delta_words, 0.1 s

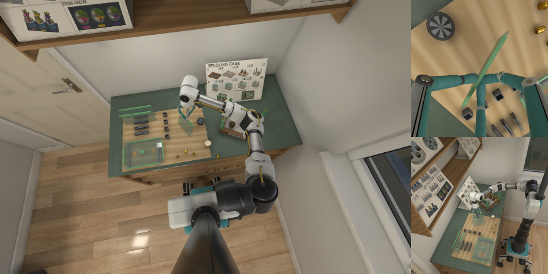R -134 975 510, -18 97 -15, -77 -23 -60, 2, tips 0 -8 196, 5 5 196, -4 6 195. Base. Camera 1104, 0 93 36, 100 0 0

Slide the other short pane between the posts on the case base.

R left 14 up 4 near 11 tipaway 4 tipright 5 close 1t500515494i490488494m511489494 B500500500
